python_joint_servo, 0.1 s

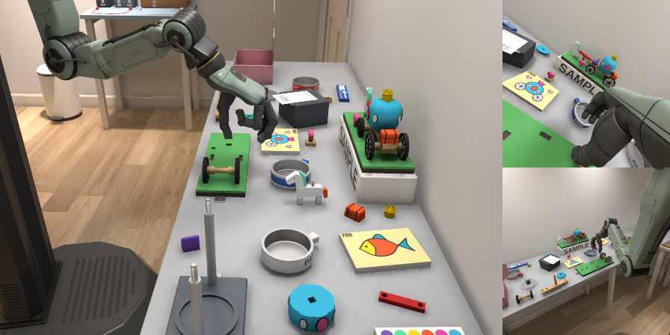R joints 36 6 106 13 -78 -20, 535 -253 115, -1 0 -100, 97 -25 -1, 57, tips 20 17 149, 31 93 150, 8 94 150, -13 48 79. Torso joints 718. Base. Camera 382 -1191 558, 15 86 -49, 98 -17 0
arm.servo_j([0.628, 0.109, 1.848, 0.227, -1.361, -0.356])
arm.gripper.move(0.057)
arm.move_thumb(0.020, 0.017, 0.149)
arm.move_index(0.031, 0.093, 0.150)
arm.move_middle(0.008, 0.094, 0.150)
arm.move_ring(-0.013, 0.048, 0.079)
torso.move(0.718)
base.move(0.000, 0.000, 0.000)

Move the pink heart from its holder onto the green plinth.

arm.servo_j([0.509, 0.149, 1.784, 0.146, -1.304, -0.225])
arm.gripper.move(0.039)
arm.move_thumb(0.020, 0.026, 0.149)
arm.move_index(0.031, 0.082, 0.150)
arm.move_middle(0.008, 0.083, 0.150)
arm.move_ring(-0.013, 0.049, 0.079)
